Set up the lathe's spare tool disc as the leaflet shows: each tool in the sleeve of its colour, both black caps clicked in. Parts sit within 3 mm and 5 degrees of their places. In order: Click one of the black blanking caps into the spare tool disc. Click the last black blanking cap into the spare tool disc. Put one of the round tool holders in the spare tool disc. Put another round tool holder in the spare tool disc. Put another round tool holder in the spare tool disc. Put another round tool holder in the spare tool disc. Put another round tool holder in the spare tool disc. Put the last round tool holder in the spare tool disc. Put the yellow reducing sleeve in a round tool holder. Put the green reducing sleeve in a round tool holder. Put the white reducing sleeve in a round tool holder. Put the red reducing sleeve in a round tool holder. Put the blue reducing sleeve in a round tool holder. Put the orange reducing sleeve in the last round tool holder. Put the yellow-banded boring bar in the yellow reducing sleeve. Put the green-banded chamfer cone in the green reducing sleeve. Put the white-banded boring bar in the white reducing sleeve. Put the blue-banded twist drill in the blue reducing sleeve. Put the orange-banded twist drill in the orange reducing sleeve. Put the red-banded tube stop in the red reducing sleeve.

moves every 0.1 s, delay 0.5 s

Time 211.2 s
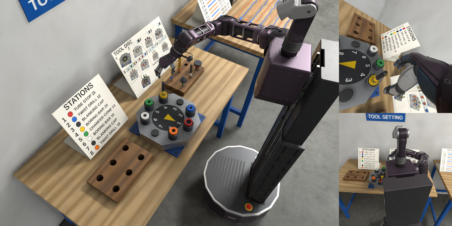C553 R498744499497600499406497465061t513502605i520576605m505576605r491535552l481533547e573708550

R519539520500496499500
R510544511500497499500l501500501
R505545504
R502536500501499500500
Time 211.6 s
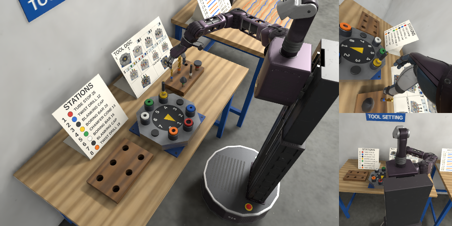C553 R512744516499600500408499460062t513502605i520577605m505577605r491534554l482533548e590706561

R501526499
R500514499
R500506499
hold
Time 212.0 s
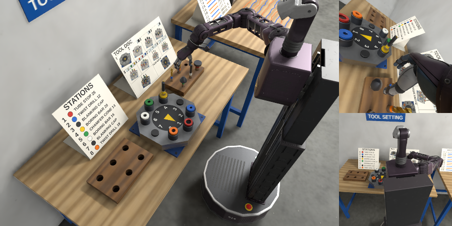C553 R521758526500600500411500455062t513502605i520577605m505577605r491534555l482533549e601709564

hold
hold
R501507499
R501514500
